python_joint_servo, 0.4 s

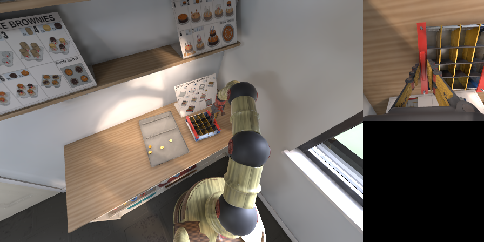R joints 14 47 31 63 1 39 -31, 708 -165 904, 2 1 -100, -27 96 0, 21. Torso joints 386. Base. Camera 53 182 1866, 56 -5 -83, -9 -100 0
arm.servo_j([0.246, 0.816, 0.540, 1.092, 0.024, 0.672, -0.543])
arm.gripper.move(0.021)
torso.move(0.386)
base.move(0.000, 0.000, 0.000)

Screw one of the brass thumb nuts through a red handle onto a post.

arm.servo_j([0.245, 0.808, 0.538, 1.096, 0.017, 0.678, -0.545])
arm.gripper.move(0.027)
